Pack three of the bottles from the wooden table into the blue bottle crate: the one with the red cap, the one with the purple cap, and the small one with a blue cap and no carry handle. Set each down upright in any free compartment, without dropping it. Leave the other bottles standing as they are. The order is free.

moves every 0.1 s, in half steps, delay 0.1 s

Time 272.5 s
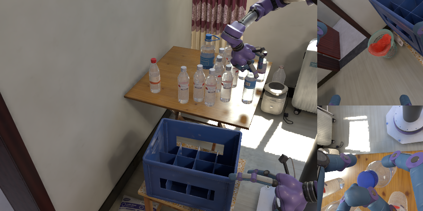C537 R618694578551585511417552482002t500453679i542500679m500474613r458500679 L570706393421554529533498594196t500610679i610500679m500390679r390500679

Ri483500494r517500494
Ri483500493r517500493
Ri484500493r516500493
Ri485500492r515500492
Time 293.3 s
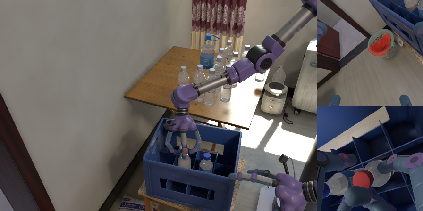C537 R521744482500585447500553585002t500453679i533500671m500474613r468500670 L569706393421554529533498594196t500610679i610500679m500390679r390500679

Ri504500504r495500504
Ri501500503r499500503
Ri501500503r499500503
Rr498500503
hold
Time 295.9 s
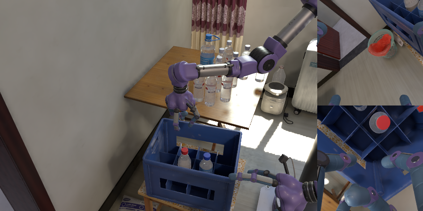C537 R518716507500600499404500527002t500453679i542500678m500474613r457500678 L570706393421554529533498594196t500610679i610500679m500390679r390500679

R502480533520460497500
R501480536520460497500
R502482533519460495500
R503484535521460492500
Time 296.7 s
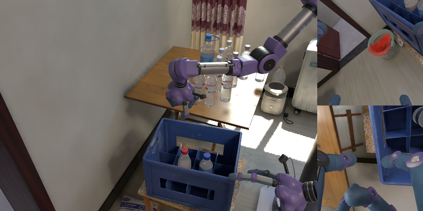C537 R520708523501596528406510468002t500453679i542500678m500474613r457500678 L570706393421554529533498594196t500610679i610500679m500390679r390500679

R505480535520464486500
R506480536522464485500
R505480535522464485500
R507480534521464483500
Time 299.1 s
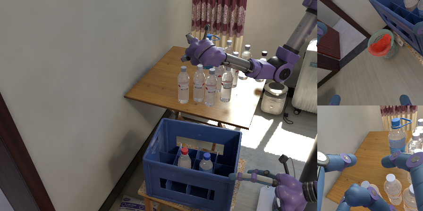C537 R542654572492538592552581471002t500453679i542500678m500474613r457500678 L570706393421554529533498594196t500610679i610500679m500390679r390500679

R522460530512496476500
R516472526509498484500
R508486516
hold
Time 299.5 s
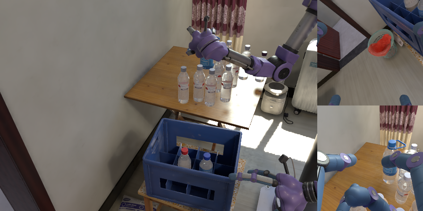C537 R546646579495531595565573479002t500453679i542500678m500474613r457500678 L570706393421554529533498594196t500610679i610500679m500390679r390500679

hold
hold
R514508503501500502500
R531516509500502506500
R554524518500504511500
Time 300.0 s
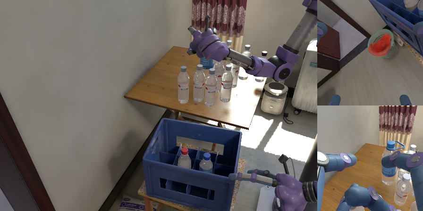C537 R548647580495531595564574479002t500453679i542500678m500474613r457500678 L569706393421554529533498594196t500610679i610500679m500390679r390500679

R573532523499506515500
R588538528498506518500
R595540530498506518500
R598542531498506518500
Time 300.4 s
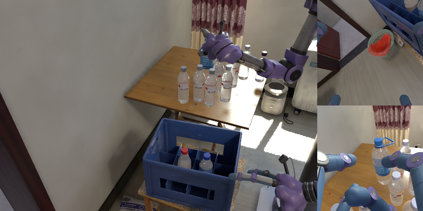C537 R565654585494531595554581477002t500453679i542500678m500474613r457500678 L569706393421554529533498594196t500610679i610500679m500390679r390500679

R600542530498508518500
R601540529498508518500
R600538530498508516500
R600538530498508516500
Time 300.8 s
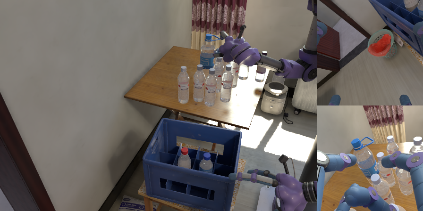C537 R586663592494532595541587474002t500453679i542500678m500474613r457500678 L570706393421554529533498594196t500610679i610500679m500390679r390500679

R600538530499508515500
R600538532500508517500
R600540532500508517500
R598542533499506515500
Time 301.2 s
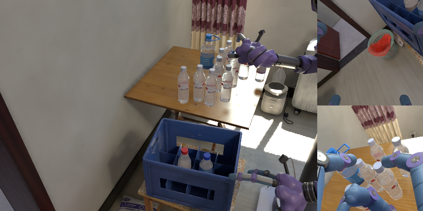C537 R608671599494531595528592472002t500453679i542500678m500474613r457500678 L570706393421554529533498594196t500610679i610500679m500390679r390500679

R597542533499506515500
R595544534501508515500
R593548535501506515500
R590548538501504515500
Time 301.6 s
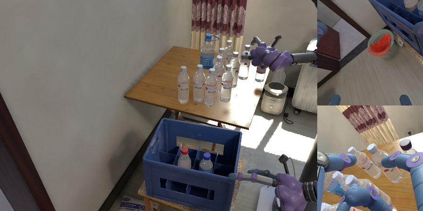C537 R629681606494530595516594471002t500453679i542500678m500474613r457500678 L570706393421554529533498594196t500610679i610500679m500390679r390500679

R584548540503504514500
R570544542502502512500
R556538539504500509500
R538530531503498507500
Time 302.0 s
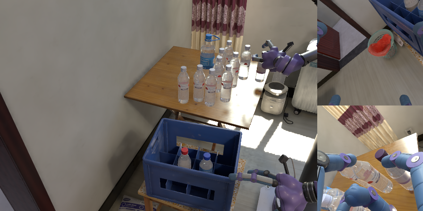C537 R646690615492527596506596473002t500453679i542500678m500474613r457500678 L570706393421554529533498594196t500610679i610500679m500390679r390500679

R523520521
R511508511501500502500
R503502503
hold
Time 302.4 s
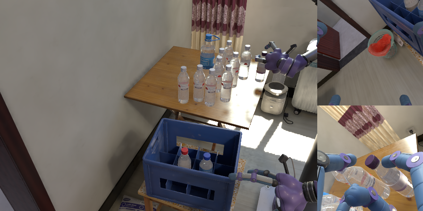C537 R650694619490525596503597475002t500453679i542500678m500474613r457500678 L569706393421554529533498594196t500610679i610500679m500390679r390500679

hold
R501504508
R502510516498500501500
R503516529
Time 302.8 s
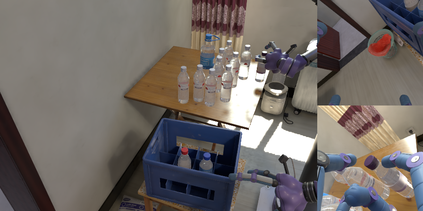C537 R650694620490525596503597475002t500453679i542500678m500474613r457500678 L570706393421554529533498594196t500610679i610500679m500390679r390500679

R504518537
R501518540
R499518537
R498514529
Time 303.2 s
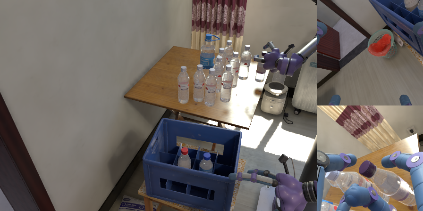C537 R651698628490526596503597474002t500453679i542500678m500474613r457500678 L569706393421554529533498594196t500610679i610500679m500390679r390500679

R496510519
R499506509
hold
hold
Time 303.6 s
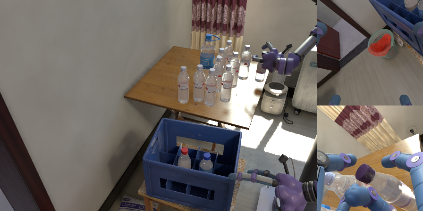C537 R650700632490526596503597474002t500453679i542500678m500474613r457500678 L569706393421554529533498594196t500610679i610500679m500390679r390500679

hold
Ri492500501r508500501
Ri490500500
Ri484500494r516500494
Ri484500493r516500493
Ri484500493r516500493
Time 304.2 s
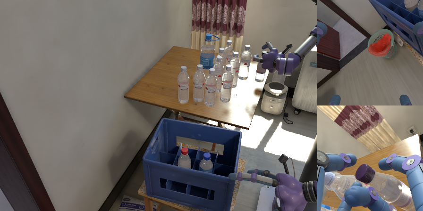C537 R650700632490526596503597474002t500453679i532500678m500474613r466500678 L570706393421554529533498594196t500610679i610500679m500390679r390500679

Ri486500494r513500494
Ri486500492r513500494
Ri485500491r514501492
hold
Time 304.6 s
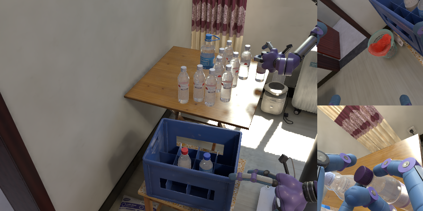C537 R650700632490526596503597474002t500453679i521500673m500474613r477500673 L570706393421554529533498594196t500610679i610500679m500390679r390500679

hold
R500488500504500500500
R500474500507500502500
R499454498513500501500r514498492
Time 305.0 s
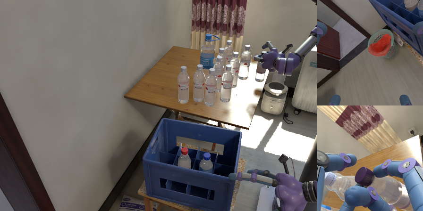C537 R650699632490524597502597476002t500453679i520501672m500474613r478502673 L569706393421554529533498594196t500610679i610500679m500390679r390500679

R498440494515500501500
R492440469511504500500
R487446443504510500500
R479446429503514501500
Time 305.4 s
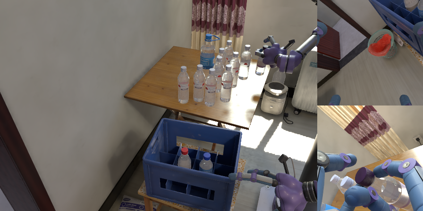C537 R649687627492517598502599483002t500453679i520502672m500474613r478502673 L569706393421554529533498594196t500610679i610500679m500390679r390500679

R470444428504516500500
R461438432504518500500
R452430437504516500500
R443424447503512501500
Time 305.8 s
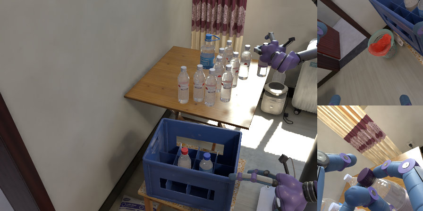C537 R643674612505515599500599485002t500453679i519502671m500474613r479502672 L570706393421554529533498594196t500610679i610500679m500390679r390500679

R438420455502510499500
R434416463502508499500
R433416470501504502500
R432416475
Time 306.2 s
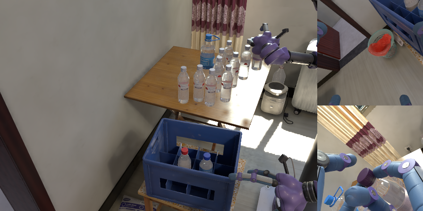C537 R630657602513515598499599485002t500453679i519502671m500474613r479501672 L569706393421554529533498594196t500610679i610500679m500390679r390500679

R429418478500500500500
R428420481498498501500
R425420484498496501500
R423422485498494501500
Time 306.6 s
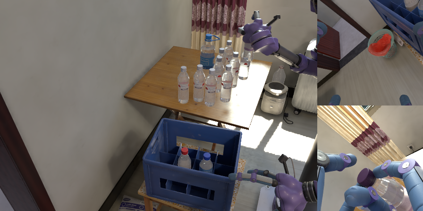C537 R614639597513517598498598483002t500453679i519502671m500474613r479501672 L569706393421554529533498594196t500610679i610500679m500390679r390500679

R421426483496492501500
R418430482494488502500
R414436484493482503500
R409448481490476502500
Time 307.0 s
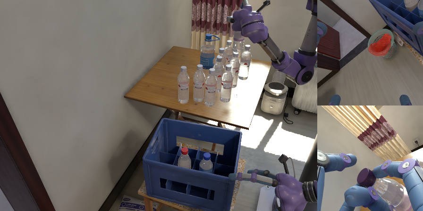C537 R597623593507522597499598478002t500453679i519501671m500474613r479501672 L569706393421554529533498594196t500610679i610500679m500390679r390500679

R406462478487472501500
R410480477487466499500
R418498476487464499500
R428512474487462499500
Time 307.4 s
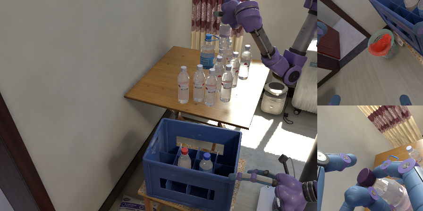C537 R577617588487531594505595469002t500453679i519502671m500474613r479501672 L569706393421554529533498594196t500610679i610500679m500390679r390500679

R433522472486462497500
R439528470486462497500
R442532467486462497500
R444538461488462496500
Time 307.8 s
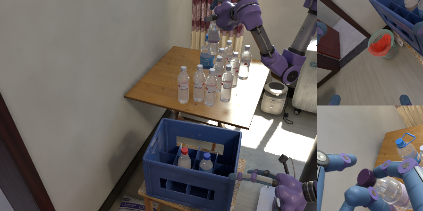C537 R560622581461542582518591462002t500453679i519502671m500474613r479501672 L569706393421554529533498594196t500610679i610500679m500390679r390500679

R445540457489462494500
R444540451490462495500
R445540446492462495500
R444542438492460495500
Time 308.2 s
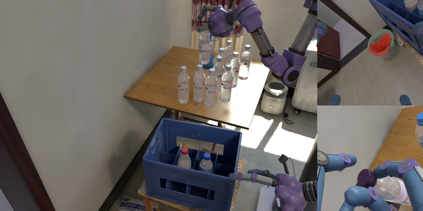C537 R549629572445548569530588463002t500453679i519501671m500474613r479501672 L569706393421554529533498594196t500610679i610500679m500390679r390500679

R444542432492460497500
R445544429495460498500
R447546424497460497500
R449546423496460495500
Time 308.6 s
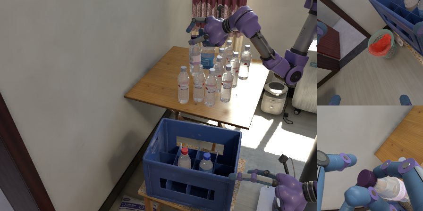C537 R536638557430552549543586471002t500453679i519501671m500474613r479501672 L569706393421554529533498594196t500610679i610500679m500390679r390500679

R451548423494460496500
R453550424493460494500
R458554424495460493500
R460556425495462493500
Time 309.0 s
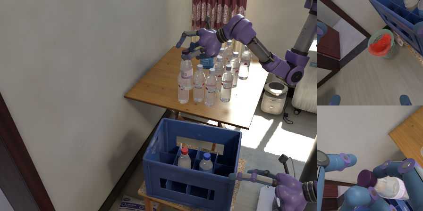C537 R525647540422556527553583483002t500453679i519501671m500474613r479501672 L569706393421554529533498594196t500610679i610500679m500390679r390500679

R462562425495462491500
R462568425496462489500
R463572426496464489500
R466576428496468491500
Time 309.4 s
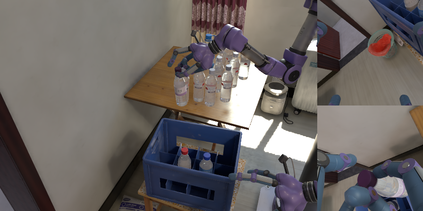C537 R516661524421562505562579497002t500453679i519501671m500474613r479501672 L569706393421554529533498594196t500610679i610500679m500390679r390500679

R466580429498472490500
R467584431499476492500
R470586434497482493500
R472590438498486494500
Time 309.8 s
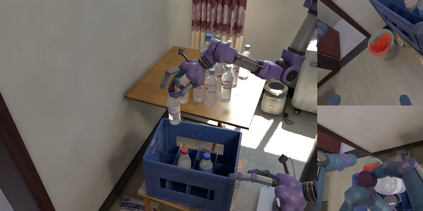C537 R508677509426567491566575510002t500453679i519501671m500474613r479501672 L569706393421554529533498594196t500610679i610500679m500390679r390500679

R471592441498488494500
R474596444498490494500
R475594447499492496500
R481588456499494496500
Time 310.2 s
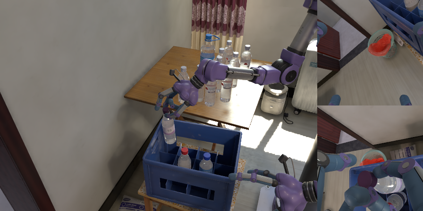C537 R501697496430569485568572515002t500453679i519501671m500474613r479500672 L569706393421554529533498594196t500610679i610500679m500390679r390500679

R487578466
R495564476499498498500
R501548485
R502528495
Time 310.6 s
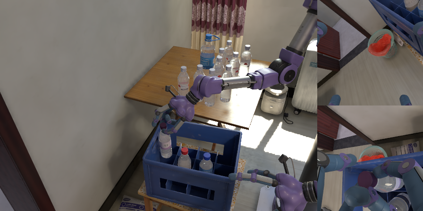C537 R498711490431570483568571517002t500453679i519501671m500474613r479500672 L569706393421554529533498594196t500610679i610500679m500390679r390500679

hold
R502502499
hold
R502500499
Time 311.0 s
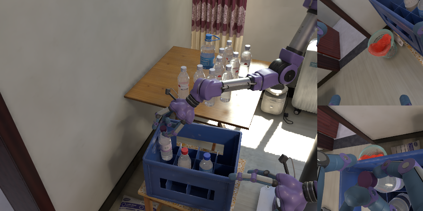C537 R498714489431570483568571517002t500453679i519501671m500474613r479500672 L569706393421554529533498594196t500610679i610500679m500390679r390500679

hold
hold
hold
hold
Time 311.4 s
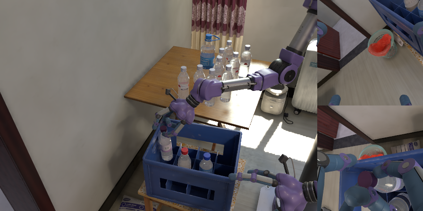C537 R498714489431571483568571517002t500453679i519501671m500474613r479500672 L569706393421554529533498594196t500610679i610500679m500390679r390500679

R498510501
R494522502499500498500
R492532501
R496536500501500497500
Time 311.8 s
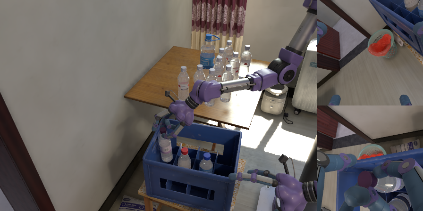C537 R497717490432571483569570517002t500453679i519501671m500474613r479500672 L569706393421554529533498594196t500610679i610500679m500390679r390500679

R501546497501500497500
R504556494500500496500
R512568491502500495500
R515572488502500495500
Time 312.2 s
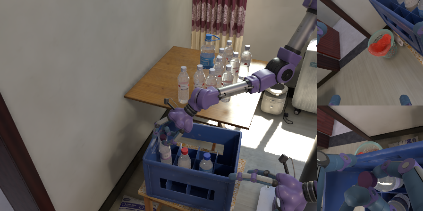C537 R497729489434573483571568517002t500453679i519501671m500474613r479500672 L569706393421554529533498594196t500610679i610500679m500390679r390500679

R514570492
R506558498499500498500
R503542501
R500528500
